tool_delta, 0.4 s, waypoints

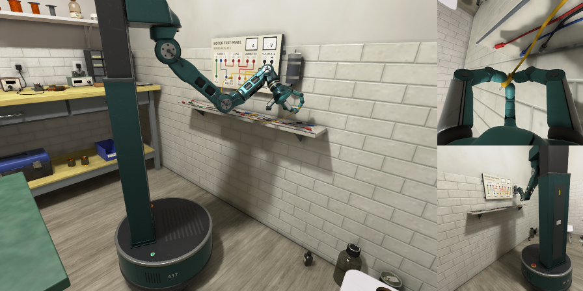R 396 242 1086, 76 64 -8, 33 -28 90, 14, tips 0 -16 136, 13 8 136, -13 8 136. Base. Camera 1133, 0 37 93, 100 -1 0

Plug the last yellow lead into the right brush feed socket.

R539476546519526519486t500503498i498497498m501497498
